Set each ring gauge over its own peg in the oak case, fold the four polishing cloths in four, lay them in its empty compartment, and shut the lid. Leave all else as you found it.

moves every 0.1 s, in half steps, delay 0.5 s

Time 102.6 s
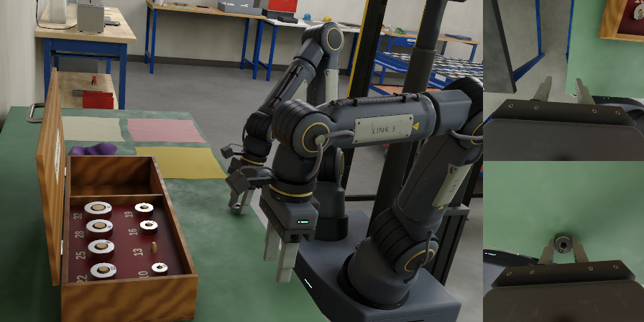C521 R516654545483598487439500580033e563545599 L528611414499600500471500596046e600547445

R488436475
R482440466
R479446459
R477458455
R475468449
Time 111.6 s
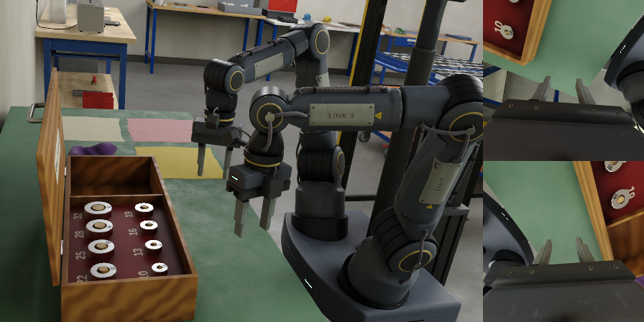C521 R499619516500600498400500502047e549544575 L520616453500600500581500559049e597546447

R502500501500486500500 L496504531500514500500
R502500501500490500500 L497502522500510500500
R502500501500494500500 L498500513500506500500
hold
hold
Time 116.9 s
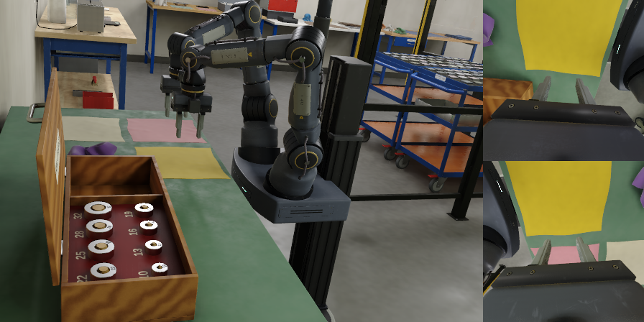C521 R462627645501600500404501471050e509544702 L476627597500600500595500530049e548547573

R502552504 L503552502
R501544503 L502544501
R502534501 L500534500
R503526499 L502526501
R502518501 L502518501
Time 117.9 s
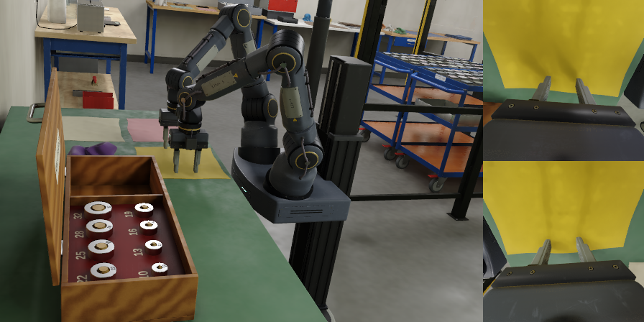C521 R462654645500600500404500471050e501547693 L477654598501600500596499530049e536551571

hold
hold
R502504501500498500493 L502504501500500500494
R502504501500498500490 L502504501500500500490
R502504501500500500500
hold
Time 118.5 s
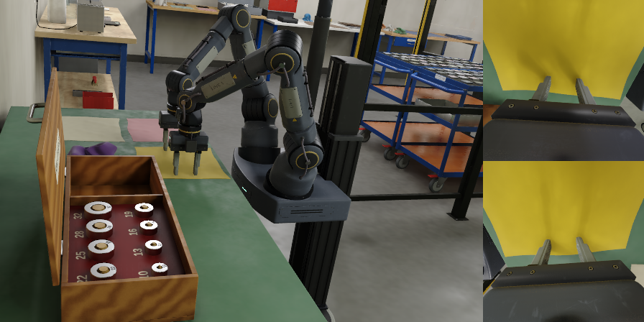C521 R462656646500600500404500471050e500547692 L477656598500600500596500530049e534552571

hold
R502504501500500500493 L502502501500500500494
hold
hold
hold
R503504502500500500496 L503504499500500500495
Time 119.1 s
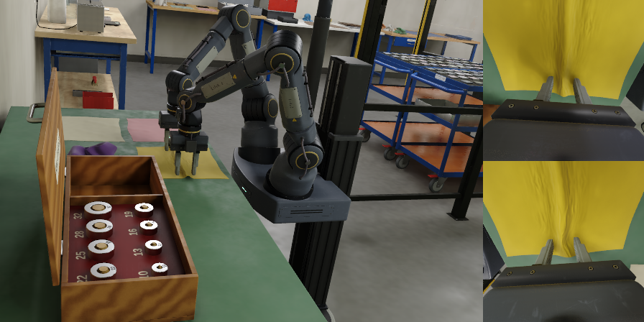C521 R462656645500600500404500470040e500547692 L477656598500600500596500530039e534552571

hold
hold
R502504501500500500494 L503502499500500500495
hold
R502504501500500500495 L502504501500500500495
hold
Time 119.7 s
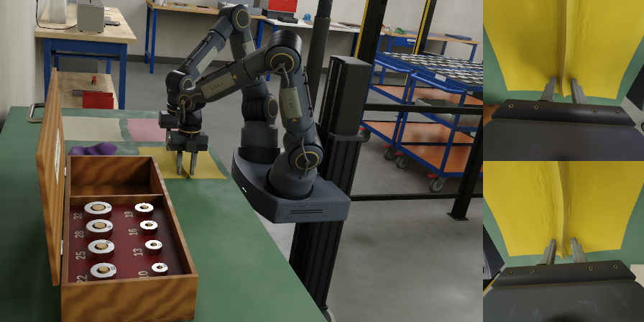C521 R462656645500600500404500470029e500547692 L476656598500600500596500530029e534552571

hold
R503504502498500499495 L502502501500500500494
hold
R502504501500500500500
hold
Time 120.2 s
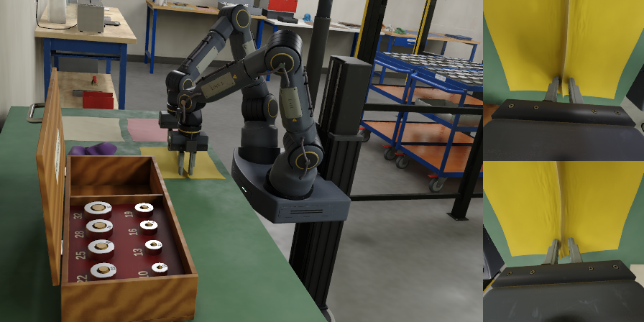C521 R462656645500600500404500470019e500547692 L477656598500600500596500530019e534552571

R503504502500500500493 L503504499500500500493
L502504501500500500493
L503502499500500500504
hold
hold
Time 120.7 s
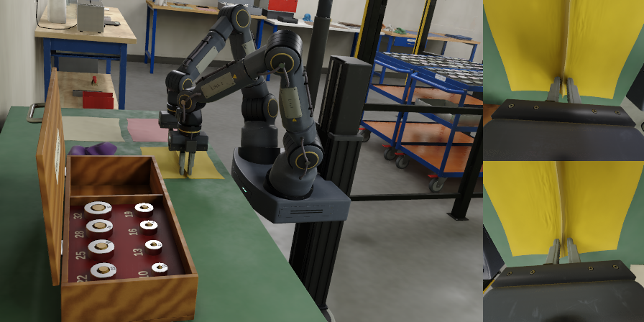C521 R462656645500600500405500470014e500547693 L477656598500600499596500530013e534552571

L502504501500500500495
hold
R502504501
hold
hold
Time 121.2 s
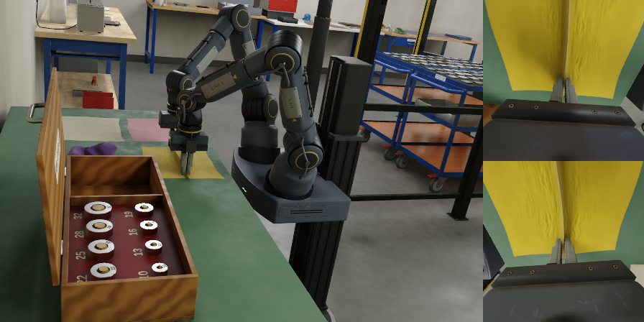C521 R462656645500600500405500470006e500547693 L477656598500600500596500530005e535552571

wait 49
R502496501 L503496499
R502488501 L503488499
R502478501500500500495 L502478501
R503472502 L502470501
R503466502 L503464502
R502460501 L502462501
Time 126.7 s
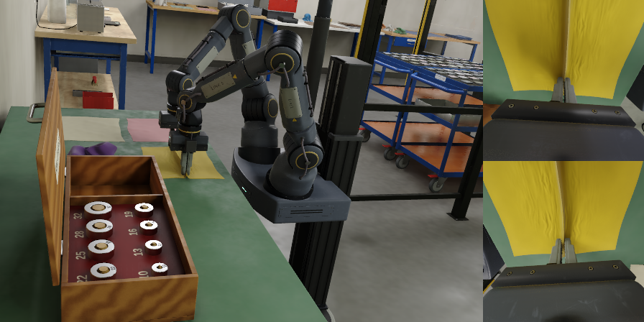C521 R462656645500600500405500470006e500547692 L476656598500600499596500530002e534552571

R500458500 L500458500
R500456500 L500456500
R494454498 L494452498
R485452497 L486454495
R476452493 L476452493
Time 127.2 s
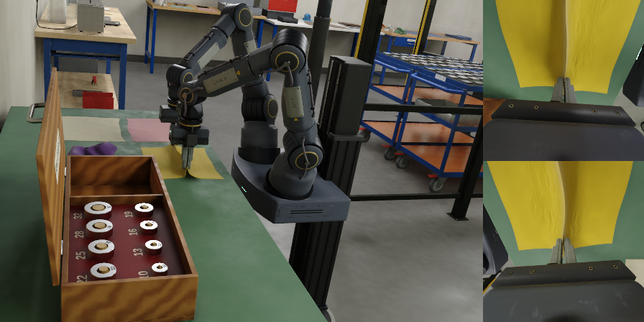C521 R462650646500600500405500470004e503546696 L477650598500600500596500530002e538550571

R470456491 L470456491
R464458490e492502483 L464458490
R459462489 L460462487
R454466486 L454466486500500500500
R450470485 L450468485
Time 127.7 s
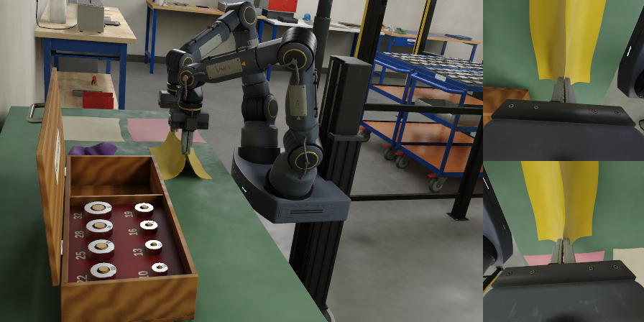C521 R460637645500600500404500470002e506545699 L475637597500600500596500530002e543549572

R448476484 L448476484
R450482485 L450482485
R450490485 L450490485
R450498488 L451498486
R453500487 L453500487
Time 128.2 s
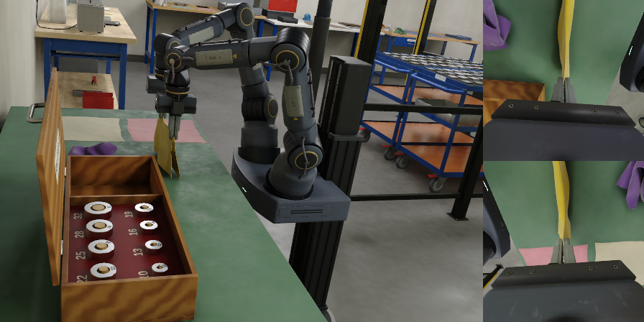C521 R449626642500600500405500470002e502546695 L464626594500600500596500529002e537550572

R457498488 L456500487
R464498490 L464498490
R468500490 L468498490
R474500492 L476500493
R482498495 L482500495
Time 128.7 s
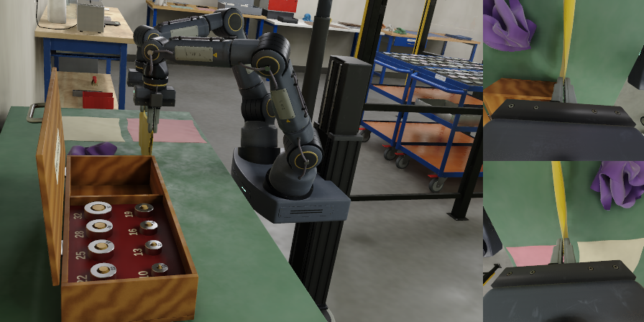C521 R435622637501600500405501470002e494551687 L449622589500600500596500530002e526555573

R491498499 L491498499
hold
hold
hold
hold
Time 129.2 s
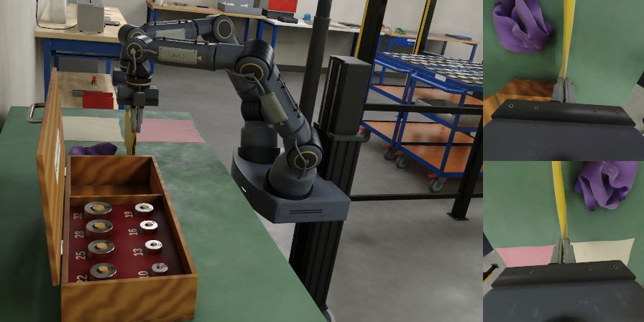C521 R424622634500600500405500470002e487556681 L439622586500600500596500530002e517560574

hold
hold
hold
hold
hold
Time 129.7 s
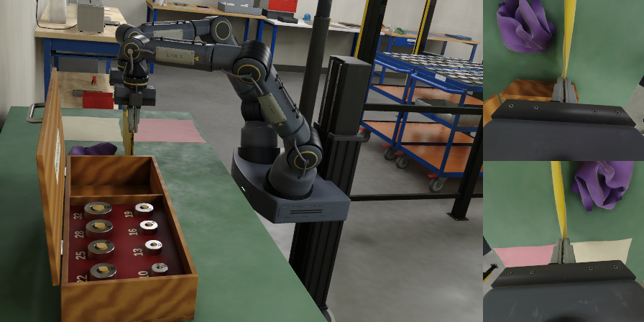C521 R423622634500600500405500470002e486557681 L438622586500600500596500530002e515561574

hold
hold
hold
hold
hold
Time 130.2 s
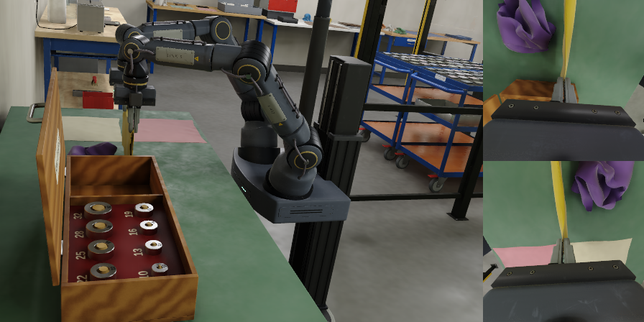C521 R423622634500600500405500470002e486557681 L438622586500600500596500530002e515561574

R504500501 L504500501
R512508503498500503500 L512508503499500502500
R520514506498500506500 L520514506498500506500
R525516510497500508500 L524516507499500509500
R526518508497500508500 L524518507499500509500
R524518507498500511500 L524518507496500509500
